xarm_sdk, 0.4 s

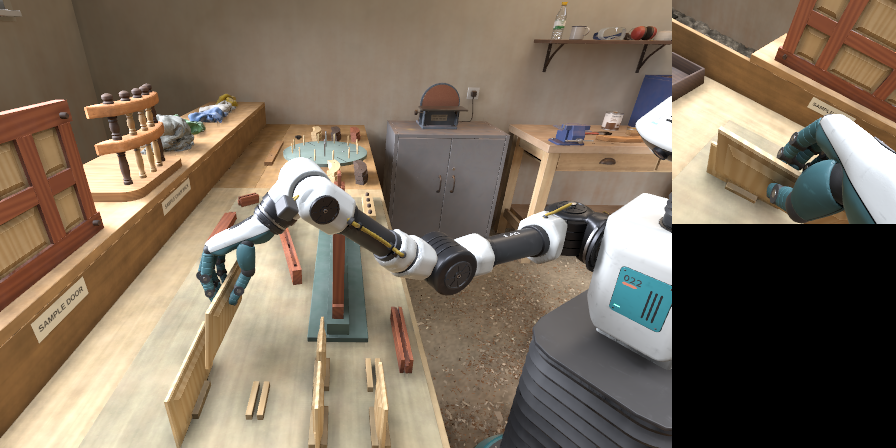R 771 -340 220, 26 16 -95, 85 -50 14, 10, tips 16 34 124, 22 60 125, 4 59 125, -13 58 122, -27 56 109. Base. Camera 886 177 598, -48 -76 -44, -85 53 1
arm.set_servo_cartesian([770.6, -340.1, 220.0, 171.4, -15.6, 61.8])
arm.set_gripper_position(92)
arm.move_thumb(16.1, 34.2, 124.2)
arm.move_index(21.8, 59.9, 125.2)
arm.move_middle(4.1, 59.2, 125.3)
arm.move_ring(-12.6, 57.8, 121.7)
arm.move_little(-26.9, 56.2, 108.8)
base.move(0.0, 0.0, 0.0)

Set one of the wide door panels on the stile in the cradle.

arm.set_servo_cartesian([780.2, -384.7, 289.6, 163.8, -15.9, 63.1])
arm.set_gripper_position(0)
arm.move_thumb(14.3, 58.4, 114.2)
arm.move_index(20.4, 46.0, 119.9)
arm.move_middle(3.9, 54.2, 122.8)
arm.move_ring(-11.8, 54.6, 120.7)
arm.move_little(-27.5, 55.5, 108.5)
base.move(0.0, 0.1, 0.0)
